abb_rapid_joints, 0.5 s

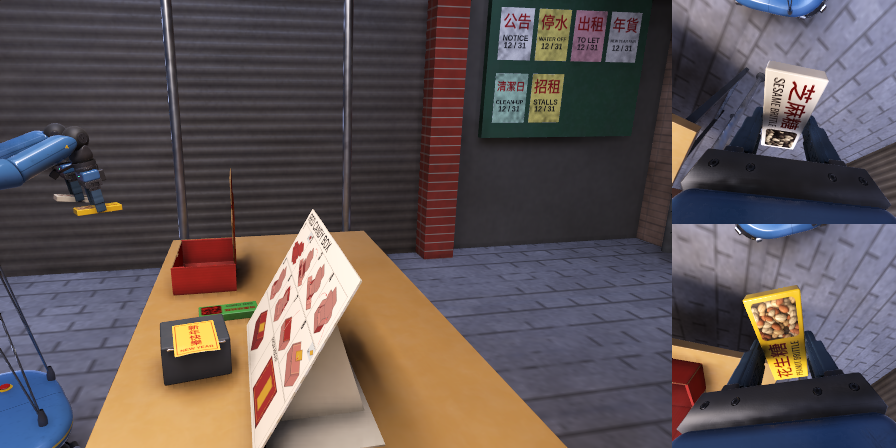R joints -23 -5 116 -4 -102 22, 406 -89 148, 18 -1 -98, 0 100 -1, 55. L joints -17 -9 120 -3 -102 16, 395 136 146, 17 -1 -98, 1 100 -1, 55. Torso joints 766. Base. Camera 8 -1761 502, 62 74 -26, 77 -64 1
T_ROB_R: MoveAbsJ [-22.8,-5.3,116.4,-4.2,-101.8,21.7], vmax, fine, tool0;
T_ROB_R: g_MoveTo 54.7;
T_ROB_L: MoveAbsJ [-16.9,-8.6,119.8,-2.8,-101.7,15.8], vmax, fine, tool0;
T_ROB_L: g_MoveTo 54.7;
Set_torso [766.1];
Set_base [0.0,0.0,0.0];

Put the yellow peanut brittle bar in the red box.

T_ROB_R: MoveAbsJ [-22.6,-5.5,116.8,-4.1,-101.8,21.5], vmax, fine, tool0;
T_ROB_R: g_MoveTo 51.8;
T_ROB_L: MoveAbsJ [-17.3,-8.7,120.0,-3.0,-101.9,16.1], vmax, fine, tool0;
T_ROB_L: g_MoveTo 51.8;
Set_base [57.0,-110.0,-11.6];
